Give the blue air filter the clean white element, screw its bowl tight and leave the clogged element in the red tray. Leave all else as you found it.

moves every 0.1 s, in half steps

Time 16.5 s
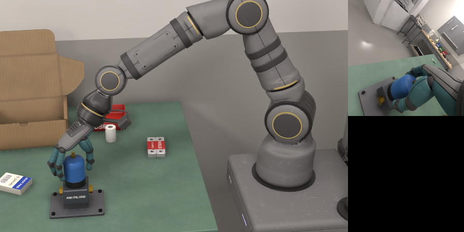C529 R447680513502600502409502458051t513507604i520571605m505571605e538598540

R498494500498602502500
R498496500498602502500
R496494500500606502500
R496494502504614502500
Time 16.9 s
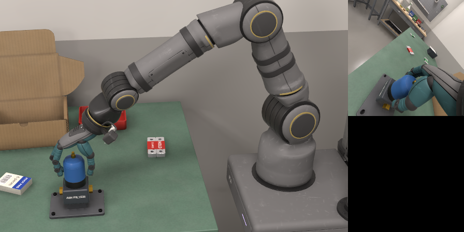C529 R448679512502600499401502516051t513507604i520571605m505571605e542597526

R496494503504622502500
R496496503504628502500
R496498502504632502500
R498498500504632500500
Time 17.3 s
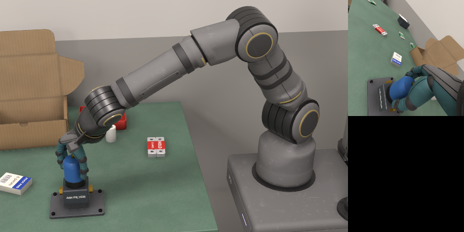C529 R447679513500600499437501577051t513507604i520571605m505571605e536603514

R500500500504632500500
R500500500502620500500
R502502500502602498500
R502500500500568498500
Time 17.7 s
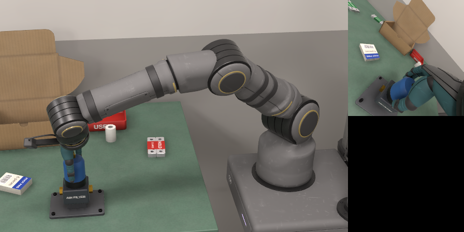C529 R447679513499600500504500600051t513507604i520571605m505571605e523617507

R502500500500536498500
hold
hold
hold
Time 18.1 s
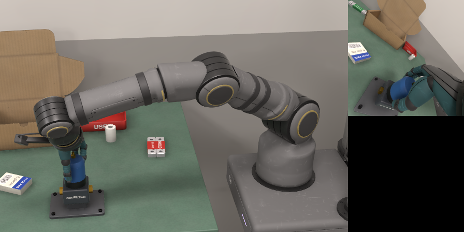C529 R447679512500600500519500598051t513507604i520571605m505571605e520621507

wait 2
Rt500505500i500496500m500496500
Ri500495500m500495500
R500500502500498500500t500505500i500495500m500495500
Rt500504500i500495500m500495500
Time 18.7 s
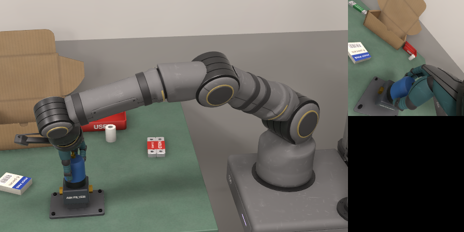C529 R447679512500600500519500598043t513511604i520566605m505566605e520621507

Rt500499500i500495500m500498500
Rt500501500i500499500m500499500
R500498500500498500500t501515498i499494499m500493498
R500498500500494500500t502530492i498487497m500487496
R500498500500476500500t503539486i498481495m499482493
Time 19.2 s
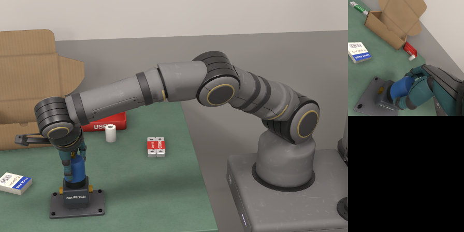C529 R447679512500600500517500598039t513513604i520564605m505565605e520621507

R500498502500454500500t503537487
R500498502500420500500t503538486i498479494m500480493
R500498504500396500500
R500498502500380500500i498480495
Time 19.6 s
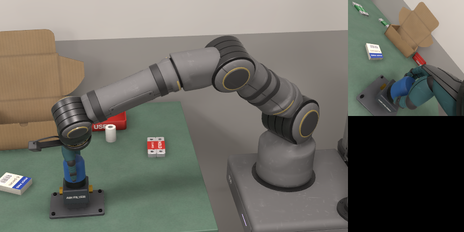C529 R447679512500600500478500598037t513514604i521563605m504564605e528612508

R500498502500374500500
R500498502498372500500
R502498502498372500500
R502500502498378500500
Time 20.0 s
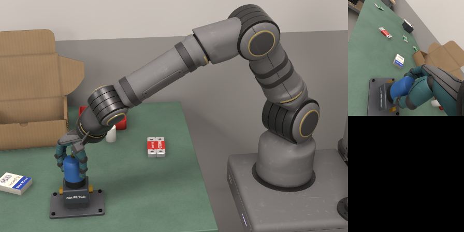C529 R447679512501600500417501556037t513514605i522563605m505564605e539600518

R502500502500384500500
R500500502500392500500
R500500504500398500500
R500500504498402500500
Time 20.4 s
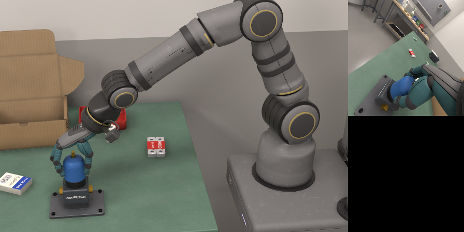C529 R447679512501600501400501493037t513514604i522563605m505564605e542596530

R500500504498398500500
R500500504498392500500
R498498504496384500500
R498498502494378499500
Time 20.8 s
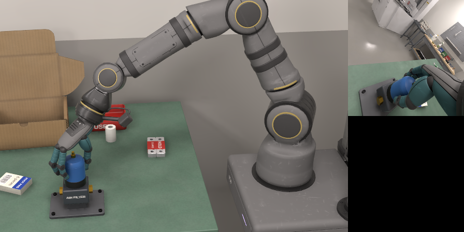C529 R447679512500600502423502436037t513514604i522563605m505564605e536599544

R498496502494374499500
R498496502496372498500
R498494502498372498500
R498494502498372498500
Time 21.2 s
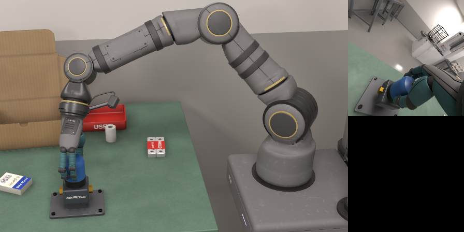C529 R447678512500600501488501401037t514514605i522563605m505564605e522612552

R498494504498384498500
R498494504498400498500
R500494504498432498500
hold
